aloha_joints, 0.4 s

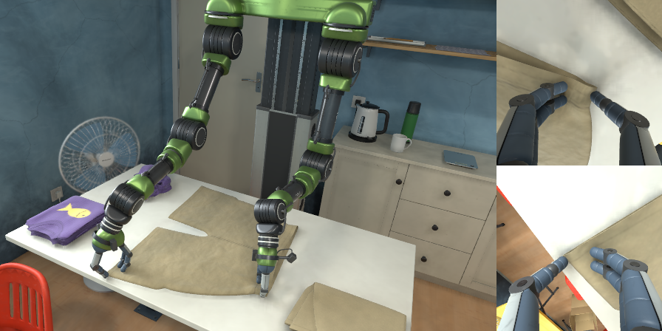R joints -1 32 47 -20 -46 -146, 700 -231 18, -4 2 -100, -92 39 4, 33, tips 0 -26 146, 12 24 147, -12 24 147. L joints -7 3 89 -20 -60 -145, 538 198 18, -4 -2 -100, 92 40 -5, 34, tips 0 25 145, 12 -26 147, -12 -25 147. Torso joints 678. Base. Camera 1323 456 798, -83 -36 -42, -43 90 7
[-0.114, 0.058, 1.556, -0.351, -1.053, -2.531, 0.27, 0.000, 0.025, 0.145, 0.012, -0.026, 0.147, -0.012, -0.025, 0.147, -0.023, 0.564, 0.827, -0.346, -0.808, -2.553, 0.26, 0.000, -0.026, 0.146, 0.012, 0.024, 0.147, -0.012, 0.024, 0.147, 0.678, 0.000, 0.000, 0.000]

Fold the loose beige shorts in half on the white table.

[-0.114, 0.057, 1.550, -0.353, -1.047, -2.530, 0.16, 0.000, 0.018, 0.145, 0.012, -0.020, 0.147, -0.012, -0.019, 0.147, -0.023, 0.569, 0.810, -0.343, -0.807, -2.553, 0.14, 0.000, -0.018, 0.146, 0.012, 0.015, 0.147, -0.012, 0.015, 0.147, 0.677, 0.000, 0.000, 0.000]
